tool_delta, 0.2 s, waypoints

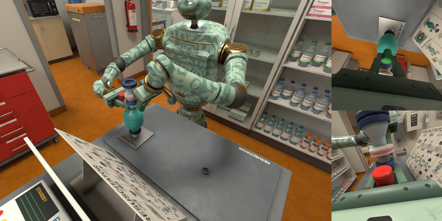R -142 419 589, 80 0 -60, -60 0 -80, 38. L -88 389 548, -38 86 34, -65 1 -76, 29. Base. Camera 625, 1 61 79, 100 -2 0

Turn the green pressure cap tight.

R500500500501501501491 L499502500519501532497 B500501500
